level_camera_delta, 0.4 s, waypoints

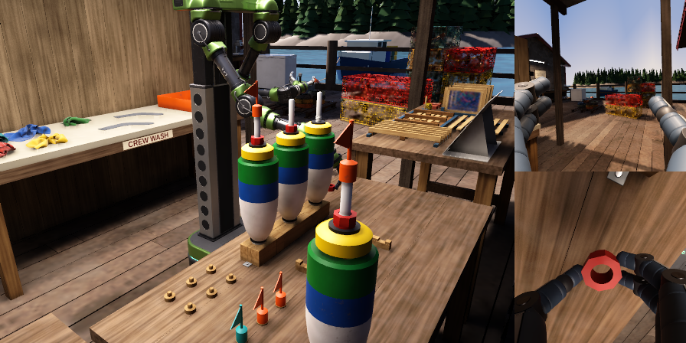R 315 647 1603, 0 100 1, -99 0 16, 33, tips 0 -25 145, 12 26 147, -12 24 146. L 262 255 2340, 22 -38 90, 98 12 -18, 108, tips 0 63 145, 12 -62 147, -12 -62 146. Base. Camera 726, 0 34 94, 100 1 0

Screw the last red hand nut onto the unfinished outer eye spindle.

R543387537503482503486t500510497i500490497m500494498 L501500500500501500501t500501500i500500500m500499500 B500500500
